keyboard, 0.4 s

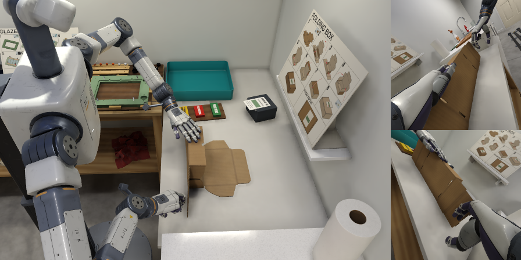R -75 980 632, 21 96 16, 76 -26 59, 50, tips 15 14 125, 24 79 125, 6 79 125, -10 40 66, -21 39 59. L -49 964 968, 23 92 -33, -51 40 76, 30, tips 56 -104 74, 27 -144 96, 4 -154 102, -17 -145 98, -39 -123 85. Base. Camera 1854, 1 68 73, 100 -1 0

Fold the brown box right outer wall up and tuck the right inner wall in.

R> d33 f1 w20 i1 q1 j2 L> f7 x14 middle 0 1 0
